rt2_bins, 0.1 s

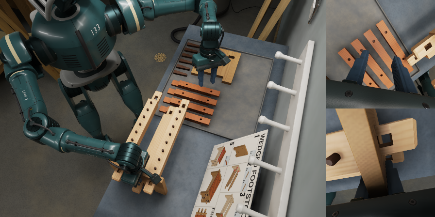R 584 -38 960, -1 2 -100, 62 -78 -2, 18. L 410 356 1029, 25 -17 -95, -18 -98 13, 40. Base. Camera 888 -50 1863, -47 20 -86, 50 87 -7

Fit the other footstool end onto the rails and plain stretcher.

0 129 127 128 129 129 128 254 118 143 125 128 133 140 166 128 128 128
